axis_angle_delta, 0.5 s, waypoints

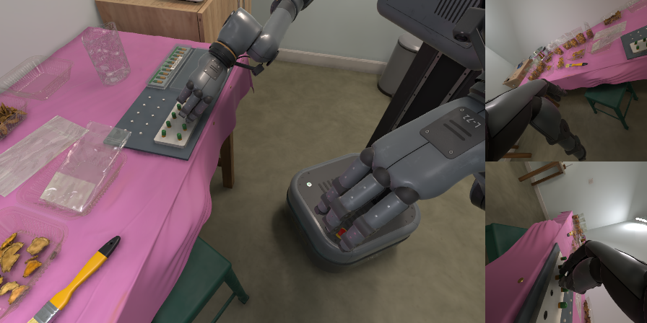R 585 -132 780, 60 -15 -79, 50 84 22, 2, tips 16 38 124, 25 59 126, 6 54 124, -13 41 64. L 449 274 935, 0 0 -100, -100 0 0, 96, tips 17 13 122, 29 -106 123, 6 -107 125, -18 -107 121. Camera 652 367 1206, -24 -58 -78, -93 37 1

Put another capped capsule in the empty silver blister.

right position: -2.6 -4.0 2.0; rotation: 0.33 0.83 -0.45 8.4; gripper: 0.0; thumb: 0.2 0.6 -0.1; index: 0.0 -0.5 -0.2; middle: 0.0 0.1 0.0; ring: 0.0 0.0 0.0
left position: -0.1 0.0 0.0; rotation: 0.04 -0.11 -0.99 0.1
